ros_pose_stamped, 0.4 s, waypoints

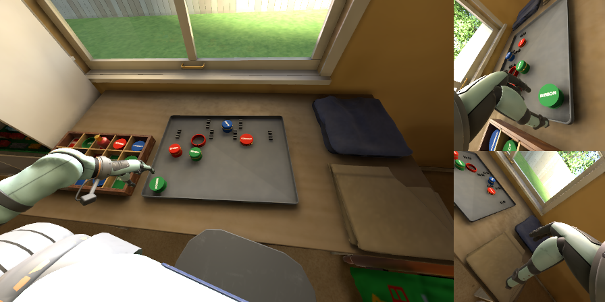R 297 -364 342, -1 0 -100, 92 39 -1, 81, tips 13 -10 103, 18 89 104, 3 90 105. L 259 391 79, 0 1 -100, -84 54 1, 40, tips 13 -2 105, 13 -74 106, 5 -37 62. Camera 155 26 550, 51 22 -83, 32 -95 -6
right_pose: {position: {x: 0.2973, y: -0.3635, z: 0.3418}, orientation: {x: -0.554, y: -0.832, z: 0.003, w: 0.002}}
right_gripper: {position: 0.0806}
right_thumb: {thumb_x: 0.0126, thumb_y: -0.0104, thumb_z: 0.1033}
right_index: {index_x: 0.0178, index_y: 0.0890, index_z: 0.1043}
right_middle: {middle_x: 0.0034, middle_y: 0.0896, middle_z: 0.1053}
left_pose: {position: {x: 0.2592, y: 0.3910, z: 0.0794}, orientation: {x: -0.481, y: 0.877, z: 0.004, w: 0.001}}
left_gripper: {position: 0.0405}
left_thumb: {thumb_x: 0.0131, thumb_y: -0.0021, thumb_z: 0.1052}
left_index: {index_x: 0.0128, index_y: -0.0737, index_z: 0.1060}
left_middle: {middle_x: 0.0052, middle_y: -0.0367, middle_z: 0.0615}

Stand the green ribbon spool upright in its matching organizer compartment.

right_pose: {position: {x: 0.2976, y: -0.3634, z: 0.3418}, orientation: {x: -0.554, y: -0.832, z: 0.003, w: 0.003}}
left_pose: {position: {x: 0.2655, y: 0.3647, z: 0.0669}, orientation: {x: -0.480, y: 0.877, z: 0.001, w: 0.000}}
left_gripper: {position: 0.0439}
left_thumb: {thumb_x: 0.0131, thumb_y: -0.0008, thumb_z: 0.1042}
left_index: {index_x: 0.0128, index_y: -0.0778, index_z: 0.1051}
left_middle: {middle_x: 0.0052, middle_y: -0.0367, middle_z: 0.0617}
